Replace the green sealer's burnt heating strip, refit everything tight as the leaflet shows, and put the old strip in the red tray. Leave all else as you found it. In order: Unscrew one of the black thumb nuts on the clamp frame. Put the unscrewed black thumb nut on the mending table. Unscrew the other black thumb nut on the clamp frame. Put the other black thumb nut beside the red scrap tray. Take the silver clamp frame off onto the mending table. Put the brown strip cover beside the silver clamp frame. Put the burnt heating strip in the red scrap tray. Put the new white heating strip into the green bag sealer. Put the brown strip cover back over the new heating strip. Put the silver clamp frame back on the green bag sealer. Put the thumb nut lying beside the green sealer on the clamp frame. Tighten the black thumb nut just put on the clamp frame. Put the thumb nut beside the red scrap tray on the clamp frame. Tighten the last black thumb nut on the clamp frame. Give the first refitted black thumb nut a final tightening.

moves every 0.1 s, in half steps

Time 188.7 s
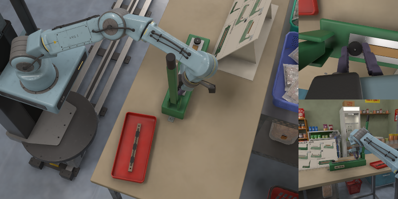C563 R518809415465594501501499600027e464753452

R507502489499464498500
R515502490499416498500
R518500504500396500500
R516498508500390500500
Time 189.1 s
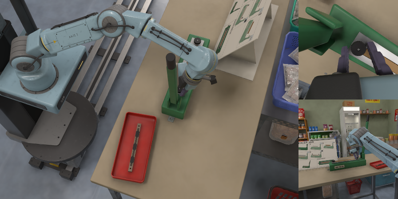C563 R521809414470594484453499588037e463750456

R514498512499390498500
R511498514499392498500
R508500517499390498500
R506500518499390498500
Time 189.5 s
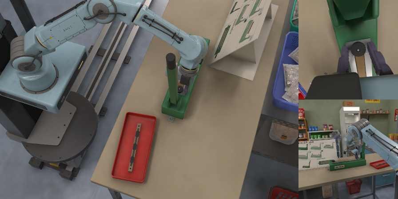C563 R523809416492594467403500523037e454737462

R502498519500390500500
R498498517500392500500
R493498513499394498500
R489498511499396498493
